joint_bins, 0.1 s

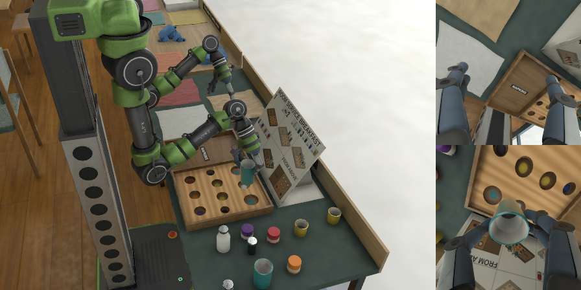R joints -20 -4 117 -40 -99 -115, 445 -167 142, 0 -1 -100, -55 84 -1, 49, tips 0 -33 145, 12 33 146, -12 32 146. L joints 16 -1 123 40 -106 121, 447 252 192, 0 0 -100, 50 -87 0, 126, tips 0 75 145, 12 -74 147, -12 -74 147. Torso joints 701. Base. Camera 101 -1199 1135, 17 76 -63, 97 -22 -1

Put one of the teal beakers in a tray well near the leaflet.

119 131 124 126 124 133 69 128 128 128 128 128 128 128 128 128 128 128 128 128 128 128 255 128 128 128 128 128 128 128 128 128 128 128 128 128
